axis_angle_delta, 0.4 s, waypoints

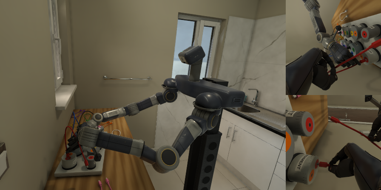R 744 -9 960, 81 14 -57, -7 99 15, 0, tips 14 38 125, 17 53 126, 6 44 66, -10 42 59, -22 41 53. L 694 63 1073, 74 -49 -47, 55 83 0, 0, tips 17 -43 107, 18 -56 109, 6 -45 63, -10 -43 56, -22 -42 51. Base. Camera 574 827 1504, -26 -93 -26, -97 25 6

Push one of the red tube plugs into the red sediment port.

right position: -0.1 -0.3 -1.7; rotation: -0.56 0.82 0.08 0.5; gripper: 0.0; thumb: 0.3 2.4 -1.0; index: 0.4 -2.6 -1.1; middle: 0.0 0.1 -0.2; ring: 0.0 0.0 -0.1; little: 0.1 0.1 -0.1
left position: 0.0 0.0 0.0; thumb: 0.6 -2.5 -2.3; index: 0.6 2.6 -2.1; middle: 0.0 0.0 0.0; ring: 0.0 0.0 0.0; little: 0.0 0.0 0.0
base: 0.0 0.0 0.0
